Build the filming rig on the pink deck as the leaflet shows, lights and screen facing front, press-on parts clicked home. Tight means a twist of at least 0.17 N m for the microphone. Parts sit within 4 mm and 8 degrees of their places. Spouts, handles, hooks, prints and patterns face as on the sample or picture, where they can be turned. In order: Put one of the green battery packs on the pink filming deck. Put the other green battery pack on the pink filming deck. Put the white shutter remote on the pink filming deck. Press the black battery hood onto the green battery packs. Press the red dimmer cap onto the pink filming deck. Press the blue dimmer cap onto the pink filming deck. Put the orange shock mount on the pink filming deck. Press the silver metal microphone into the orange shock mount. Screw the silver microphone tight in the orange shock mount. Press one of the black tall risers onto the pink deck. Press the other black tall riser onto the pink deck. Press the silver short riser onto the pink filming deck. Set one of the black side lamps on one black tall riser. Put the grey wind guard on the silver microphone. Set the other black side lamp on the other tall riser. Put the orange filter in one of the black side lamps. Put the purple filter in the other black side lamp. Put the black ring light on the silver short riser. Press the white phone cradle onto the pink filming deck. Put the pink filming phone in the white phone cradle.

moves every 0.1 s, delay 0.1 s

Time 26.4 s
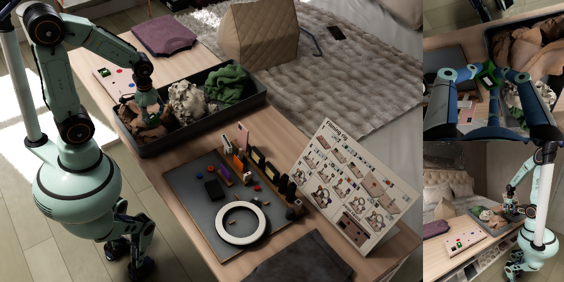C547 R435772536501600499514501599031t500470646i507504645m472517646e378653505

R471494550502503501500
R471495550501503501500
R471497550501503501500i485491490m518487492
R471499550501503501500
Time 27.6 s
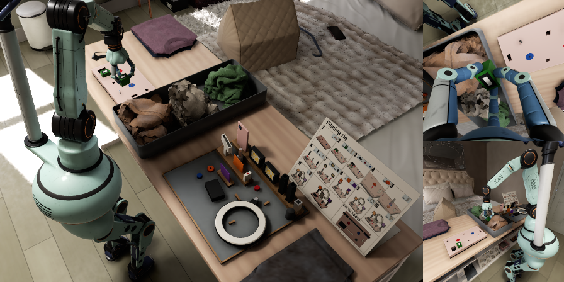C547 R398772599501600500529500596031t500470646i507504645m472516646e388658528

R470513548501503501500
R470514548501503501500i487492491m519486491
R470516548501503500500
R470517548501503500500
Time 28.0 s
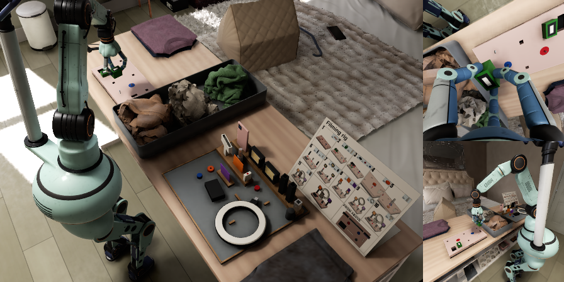C547 R385777620500600500534500594030t500470646i506503644m473517646e386666545

R470517547501503501500
R469517547501503501500i488493492m518486491
R469517548501503500500
R470517547501503500500
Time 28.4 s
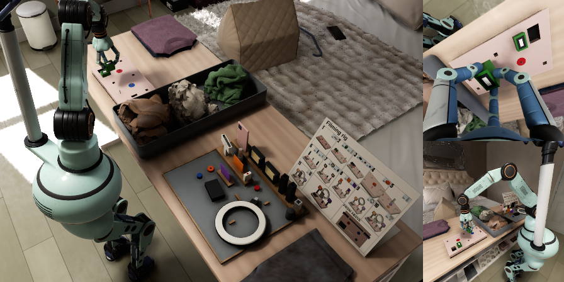C547 R373784640501600500538500592030t500470646i506503644m473517646e380678562

R470517547501503501500
R470519547502503501500
R474527541502503500500
R479534533501502500500
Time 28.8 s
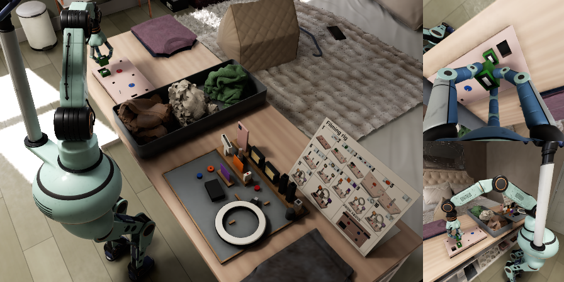C547 R360791660500600501543499590030t500470646i506503644m473517646e373696577

R487533520t500515494i489494493m517485491
R494528509
R498517502
R500506500
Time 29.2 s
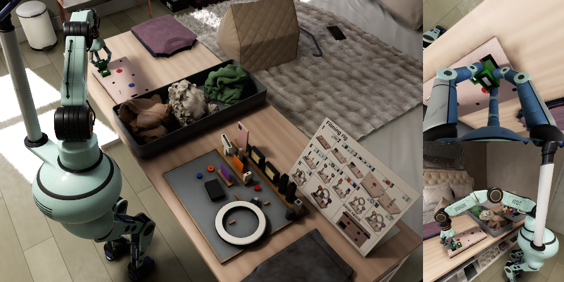C547 R356804667501600501544499590030t500470646i506503644m473516646e368713586

hold
hold
hold
R499501501499500500500
R498503501497500499500
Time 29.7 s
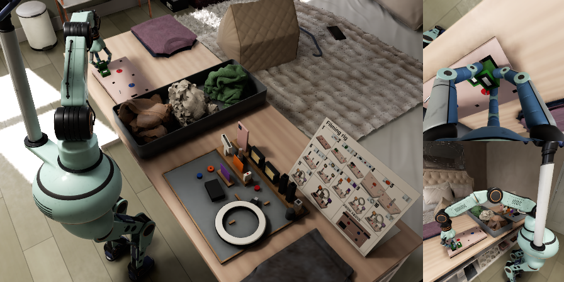C547 R356804667500600502544498590030t500470646i506503644m473516646e368713586

R497505501496499497500t500516494m517484491
R497505502496499497500
R497504502496499498500
R498505501
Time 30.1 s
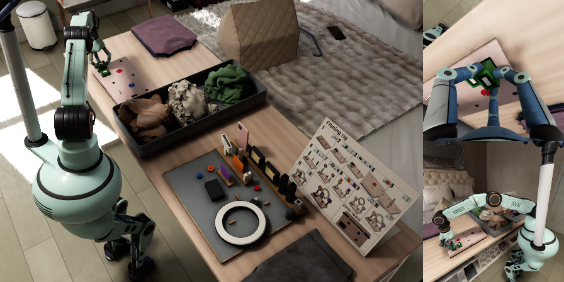C547 R355806668504600496543502590030t500470646i506503644m472516646e366722588

R499506500499500499500i490494494
R500506499
R500506500
R501505500
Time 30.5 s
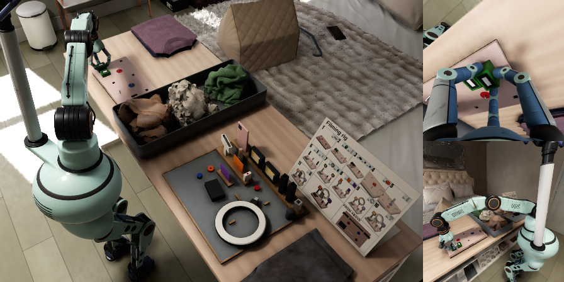C547 R354808668505600494543503590030t500470646i506503644m472516646e365724589

R501505500
R500505500
R500505500
R500505500
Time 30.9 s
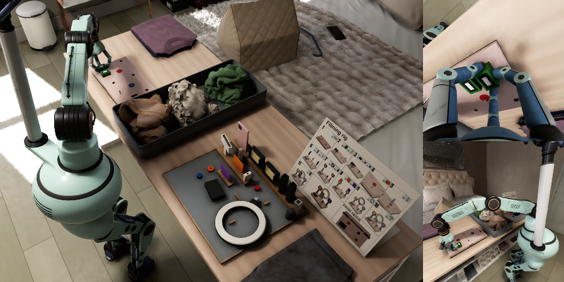C547 R355811668505600494543503590030t500470646i506503645m472516646e365725589

R500506500
R500505500
R500500500
Ri491495495m517483491
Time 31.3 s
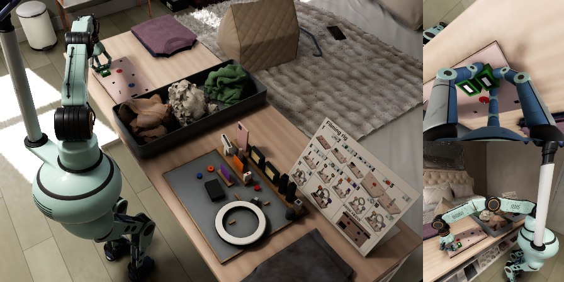C547 R355812668505600494543503590030t500470646i506503644m472516645e365726589

R500500500
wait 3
Rt500509497i495497497m510491496
Rt500501500i499500500m501499500
Rt500498500i502501500m498501500
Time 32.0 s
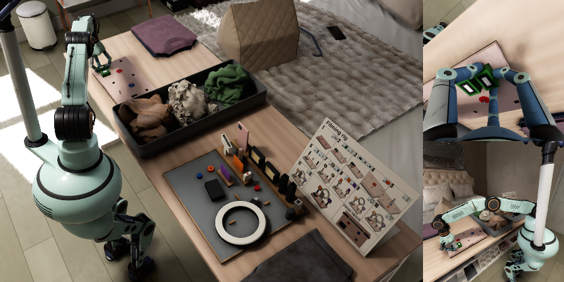C547 R355812668505600494543503590031t500469646i506503645m472516646e365726589

Rt500496500i504502500m497502500
Rt500491500i513508500m492504500
Rt500487500i526515501m489506500
Rt500493500i524514501m493504500
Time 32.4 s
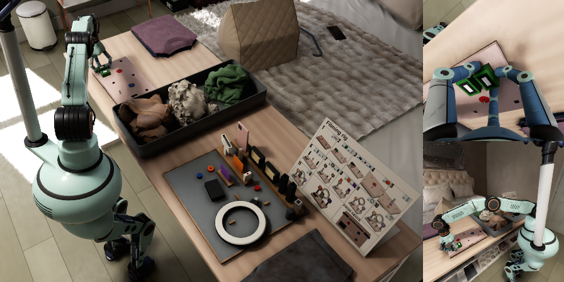C547 R355812668505600494543503590044t500462646i513507644m467519646e365726589

Rt500501500i523513501m500500501
Ri518511501m504498500
Ri512507501
Ri500500501
